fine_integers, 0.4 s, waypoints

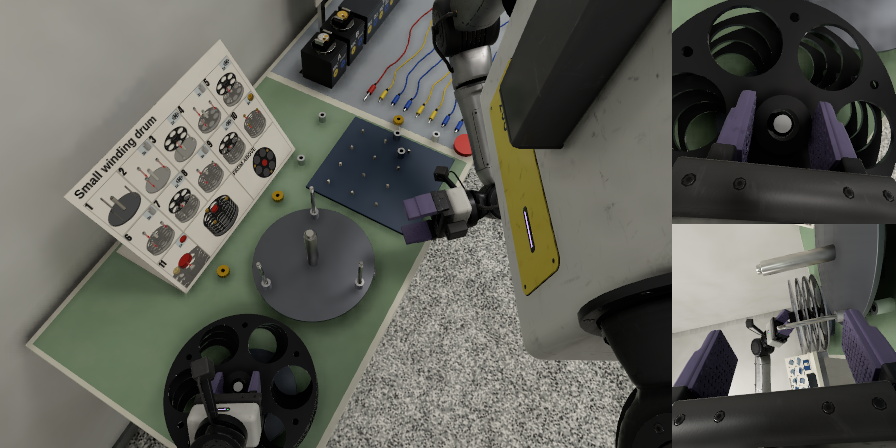R 114 -167 138, 97 23 -10, -9 -2 -100, 94. L 407 127 131, 3 -70 -71, -100 -4 0, 48. Base. Camera 243 225 880, 1 -46 -89, -100 -1 -1
11445,-16695,13840,-13847,11019,-9965,9400,40663,12702,13145,18034,-17283,7389,4754,0,0,0

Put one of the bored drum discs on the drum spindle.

11392,-16560,13895,-13923,10933,-9949,9400,40127,11363,19653,18051,-17276,7389,3783,-5,-10,0
